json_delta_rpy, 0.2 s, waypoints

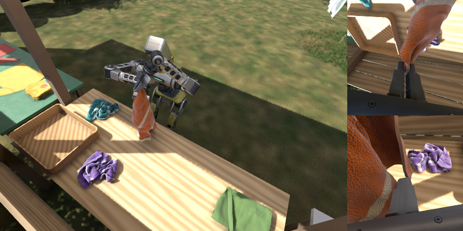R 461 73 1072, 86 24 -46, 32 -94 11, 0. L 485 122 1305, 44 -37 -82, 33 91 -23, 5. Base. Camera 1016 651 1936, -58 -31 -75, -53 85 6

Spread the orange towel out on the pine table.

{"right": {"position": {"x": 0.0, "y": 0.1, "z": 0.1}, "grip": 0.03}, "left": {"position": {"x": -0.1, "y": 0.0, "z": 0.2}, "rotation": {"roll": -0.1, "pitch": 0.0, "yaw": 0.0}, "grip": 0.05}}
